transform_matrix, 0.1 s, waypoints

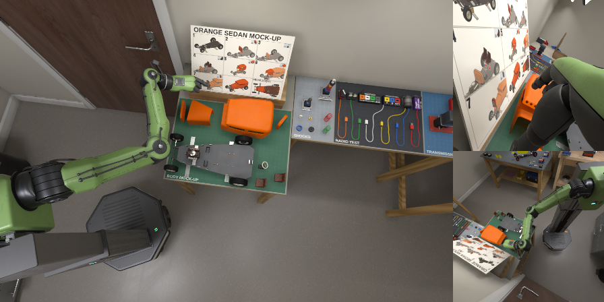R 393 -683 1059, 3 -38 -93, -33 -88 35, 72, tips 15 -12 123, 15 106 124, 6 43 74, -10 40 66. Base. Camera -224 -620 2220, 25 -8 -97, -32 -95 0
matrix: 0.943 -0.331 0.034 0.393 -0.295 -0.878 -0.377 -0.683 0.155 0.346 -0.925 1.059; gripper: 0.072; thumb: 0.015 -0.012 0.123; index: 0.015 0.106 0.124; middle: 0.006 0.043 0.074; ring: -0.010 0.040 0.066
base: 0.000 0.000 0.000

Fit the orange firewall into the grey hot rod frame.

matrix: 0.943 -0.332 0.032 0.394 -0.296 -0.877 -0.380 -0.684 0.154 0.349 -0.925 1.059; gripper: 0.071; index: 0.016 0.106 0.124
